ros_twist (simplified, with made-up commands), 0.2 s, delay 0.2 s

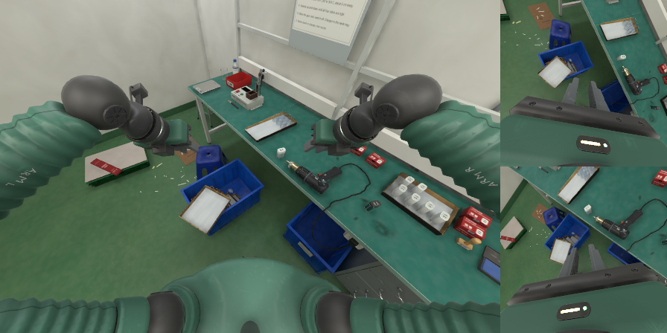R 454 -183 1190, 50 11 -86, 0 -99 -13, 25. L 454 183 1189, 50 -13 -86, -1 -99 14, 25. Base. Head 0 52. Camera 109 4 1545, 61 0 -79, 0 -100 0

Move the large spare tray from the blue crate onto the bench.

right_twist: {linear: {x: -0.003, y: -0.009, z: 0.000}, angular: {x: 0.00, y: 0.00, z: 0.00}}
right_gripper: {position: 0.025}
left_twist: {linear: {x: -0.003, y: -0.009, z: 0.002}, angular: {x: 0.00, y: 0.00, z: 0.00}}
left_gripper: {position: 0.025}
cmd_vel: {linear: {x: 0.012, y: 0.003}, angular: {z: 0.07}}
head: {pan: 0.00, tilt: 0.00}
